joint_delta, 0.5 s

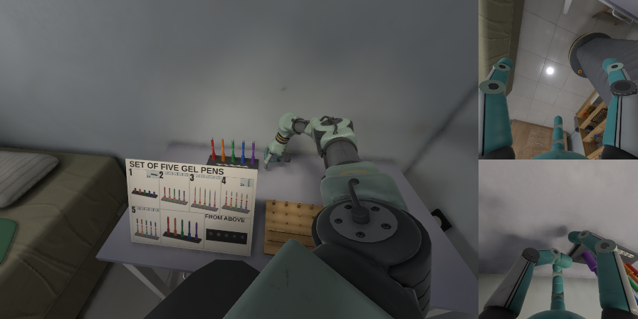R joints 62 66 -90 41 137 -69 -52, 464 -646 28, 22 15 -96, 78 56 27, 32, tips 0 13 121, 29 10 147, -26 13 146. L joints 111 58 -82 126 -114 130 -66, 359 268 370, 0 1 -100, 0 -100 -1, 142, tips 0 82 147, 71 -41 147, -71 -41 147. Torso joints 377. Base. Head -45 42. Camera 84 -61 668, 52 -52 -67, -71 -71 0

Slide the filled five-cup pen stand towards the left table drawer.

R490484502490498511498501t500500500i500500500m500500500 B500500500
